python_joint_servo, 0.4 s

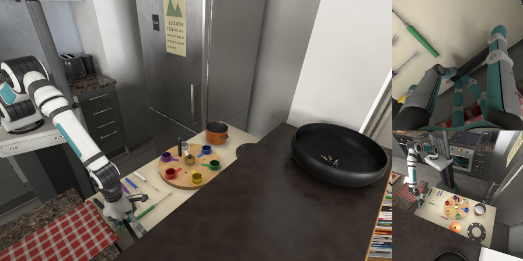R joints -27 50 86 4 40 100, 612 290 69, 4 7 -100, 24 -97 -5, 10, tips 0 -12 146, 96 -31 143, 6 12 146, -6 11 146, -98 -32 140. Torso joints 722. Base. Camera 1165 297 809, -73 40 -55, 47 88 0
arm.servo_j([-0.467, 0.873, 1.504, 0.061, 0.694, 1.748])
arm.gripper.move(0.010)
arm.move_thumb(0.000, -0.012, 0.146)
arm.move_index(0.096, -0.031, 0.143)
arm.move_middle(0.006, 0.012, 0.146)
arm.move_ring(-0.006, 0.011, 0.146)
arm.move_little(-0.098, -0.032, 0.140)
torso.move(0.722)
base.move(0.000, 0.000, 0.000)

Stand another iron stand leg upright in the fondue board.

arm.servo_j([-0.523, 0.806, 1.502, 0.428, 0.782, 1.852])
arm.gripper.move(0.000)
arm.move_thumb(0.000, 0.011, 0.130)
arm.move_index(0.100, -0.032, 0.140)
arm.move_middle(-0.004, -0.006, 0.133)
arm.move_ring(0.005, -0.007, 0.132)
arm.move_little(-0.090, -0.029, 0.145)
